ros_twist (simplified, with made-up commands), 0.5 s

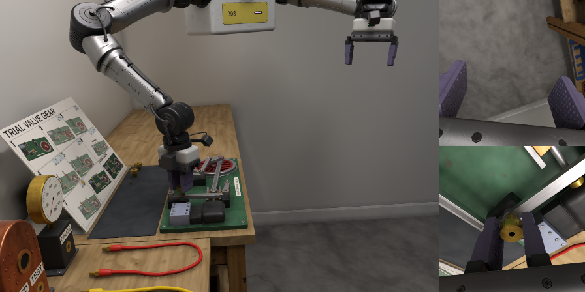R 373 -479 73, 0 0 -100, 94 34 0, 25. L 573 6 344, 2 -15 -99, -94 -35 3, 94. Base. Camera 1132 -890 450, -78 55 -31, 59 80 -6

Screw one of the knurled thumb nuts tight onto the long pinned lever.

right_twist: {linear: {x: 0.000, y: 0.000, z: -0.001}, angular: {x: 0.01, y: -0.01, z: -1.50}}
right_gripper: {position: 0.040}
left_twist: {linear: {x: 0.000, y: 0.000, z: 0.000}, angular: {x: 0.00, y: 0.00, z: 0.00}}
left_gripper: {position: 0.094}
cmd_vel: {linear: {x: 0.000, y: 0.000}, angular: {z: 0.000}}
